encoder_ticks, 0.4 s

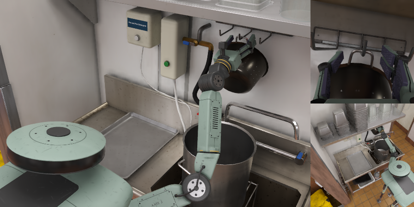R joints 53 106 -42 73 -138 37 25, 896 -181 606, 93 -3 37, -8 -99 13, 80. Torso joints 601. Camera -293 -601 1035, 71 49 -51, 57 -82 0
2646,3253,1573,2874,479,2472,2331,80,601

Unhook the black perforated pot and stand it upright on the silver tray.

2646,3252,1574,2878,476,2474,2335,40,601
